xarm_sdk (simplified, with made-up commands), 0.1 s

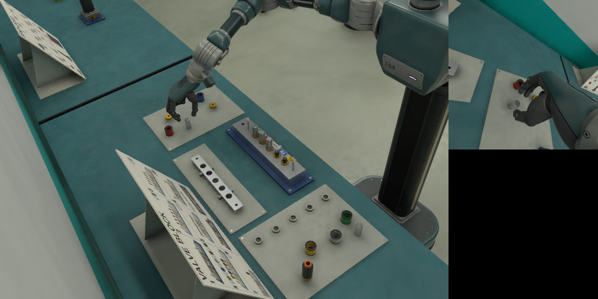R 587 -407 864, 0 0 -100, 94 -34 0, 36, tips 15 22 125, 23 72 126, 6 72 125, -10 40 66, -22 39 59. Base. Camera 957 577 1733, -31 -63 -71, -84 54 -11
arm.set_servo_cartesian([587.0, -406.9, 864.2, -180.0, -0.1, 70.1])
arm.set_gripper_position(316)
arm.move_thumb(14.7, 21.6, 124.8)
arm.move_index(23.4, 72.2, 125.6)
arm.move_middle(6.4, 72.3, 125.1)
arm.move_ring(-9.9, 39.8, 66.0)
arm.move_little(-21.5, 39.0, 59.2)
base.move(0.0, 0.0, 0.0)

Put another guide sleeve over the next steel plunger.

arm.set_servo_cartesian([585.9, -406.5, 855.4, -180.0, -0.1, 70.1])
arm.set_gripper_position(247)
arm.move_thumb(14.7, 27.1, 124.8)
arm.move_index(23.4, 67.7, 125.6)
arm.move_middle(6.4, 68.3, 125.1)
arm.move_ring(-9.9, 39.7, 66.0)
arm.move_little(-21.3, 39.0, 59.3)
base.move(0.0, -0.1, 0.0)
